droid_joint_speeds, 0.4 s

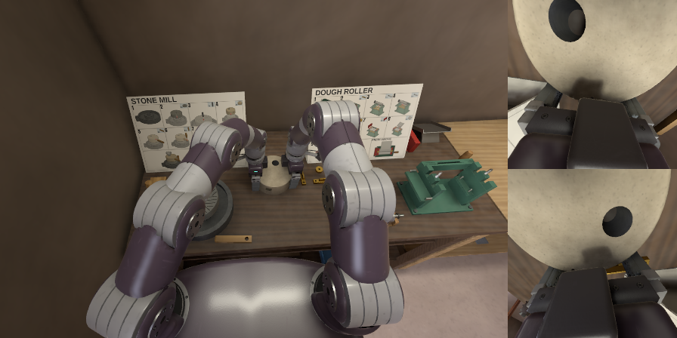R joints -1 52 22 75 0 31 -90, 516 -184 21, -1 0 -100, 100 2 -1, 94. L joints -27 62 15 61 0 42 -63, 514 -40 21, -1 0 -100, -100 -1 1, 94. Torso joints 731. Base. Camera 17 -7 796, 57 -3 -82, -6 -100 0

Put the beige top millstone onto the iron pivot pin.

[-0.16, -0.36, -0.02, 0.22, -0.01, 0.15, -0.04, 0.00, 0.08, -0.56, 0.13, 0.48, 0.00, -0.05, 0.13, 0.00, 0.001, 0.000, 0.000, 0.000]
